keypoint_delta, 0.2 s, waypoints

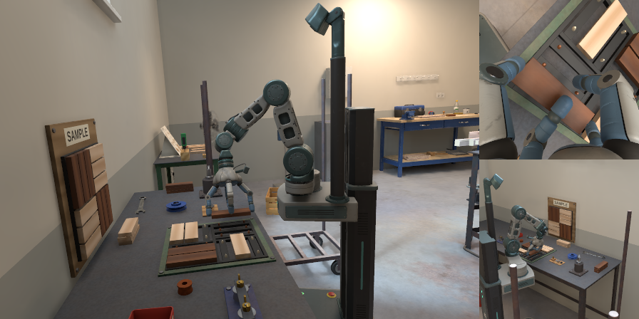R -56 396 1091, 6 91 -40, -99 1 -12, 140, tips 0 -80 158, 41 0 158, 0 79 157, 13 0 136. Base. Camera 467, -1 19 98, 100 6 0

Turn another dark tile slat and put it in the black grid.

R507512473486502505517499497t500506501i500500500m500490502r500500500
